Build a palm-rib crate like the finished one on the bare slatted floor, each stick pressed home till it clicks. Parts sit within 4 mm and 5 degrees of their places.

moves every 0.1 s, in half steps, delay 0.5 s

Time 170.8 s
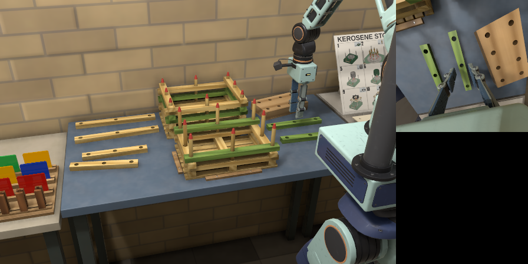C530 R581661566501600500475501597038e605521520

R500528500
R500516500
hold
hold
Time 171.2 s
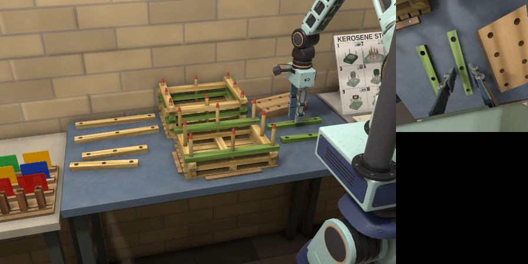C530 R580667566500600499475501597038e605524522

R500498500500502500462
hold
R500500500500500500500
hold
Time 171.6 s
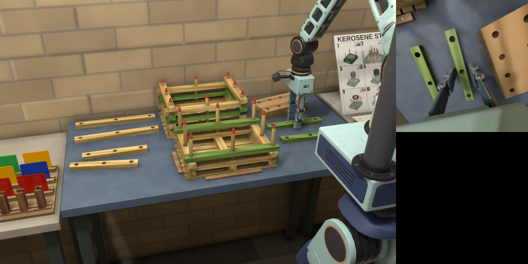C530 R580672566500600499475501597038e604528525

hold
hold
hold
hold
R500474500
